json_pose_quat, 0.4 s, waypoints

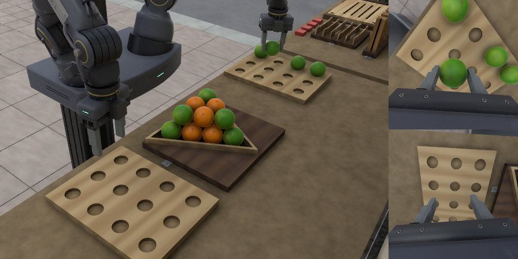R 400 -362 168, 0 0 -100, -15 99 0, 70. L 381 449 115, 0 1 -100, 76 65 1, 56. Base. Camera 952 -806 701, -48 66 -58, 79 61 3
{"right": {"position": [0.400, -0.362, 0.168], "rotation": [0.002, 0.075, -0.997, 0.001], "gripper": 0.070}, "left": {"position": [0.381, 0.449, 0.115], "rotation": [0.002, -0.418, -0.908, -0.005], "gripper": 0.056}, "base": [0.000, 0.000, 0.000]}

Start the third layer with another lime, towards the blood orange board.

{"left": {"position": [0.388, 0.296, 0.141], "rotation": [0.001, -0.418, -0.908, -0.003], "gripper": 0.053}}
